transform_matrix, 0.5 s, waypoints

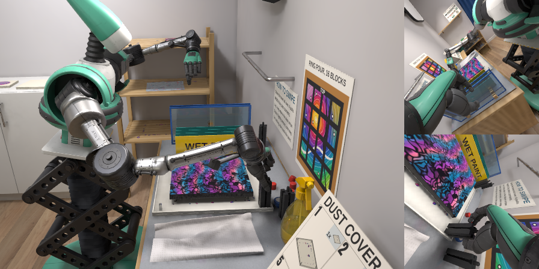R 617 -356 102, 45 1 -89, -1 100 1, 42, tips 15 18 124, 24 75 125, 6 75 126, -10 41 65, -21 39 59. L 401 259 255, -1 -21 -98, 8 97 -22, 14, tips 15 -27 125, 15 -67 125, 6 -43 74, -10 -40 66, -21 -39 60. Base. Camera 415 -1202 613, 2 92 -39, 100 -3 -2
right matrix: -0.891 -0.010 0.455 0.617 -0.004 1.000 0.014 -0.356 -0.455 0.011 -0.890 0.102; gripper: 0.042; thumb: 0.015 0.018 0.124; index: 0.024 0.075 0.125; middle: 0.006 0.075 0.126; ring: -0.010 0.041 0.065; little: -0.021 0.039 0.059
left matrix: -0.997 0.077 -0.014 0.401 0.078 0.974 -0.215 0.259 -0.003 -0.215 -0.977 0.255; gripper: 0.014; thumb: 0.015 -0.027 0.125; index: 0.015 -0.067 0.125; middle: 0.006 -0.043 0.074; ring: -0.010 -0.040 0.066; little: -0.021 -0.039 0.060
base: 0.000 0.000 0.000

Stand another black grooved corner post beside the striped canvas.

right matrix: -0.886 0.212 0.411 0.629 0.239 0.971 0.014 -0.296 -0.396 0.111 -0.911 0.162; gripper: 0.046; thumb: 0.014 0.017 0.124; index: 0.024 0.078 0.125; middle: 0.006 0.077 0.126; ring: -0.010 0.040 0.066
left middle: 0.006 -0.044 0.073; little: -0.022 -0.039 0.059
base: 0.000 -0.001 0.000
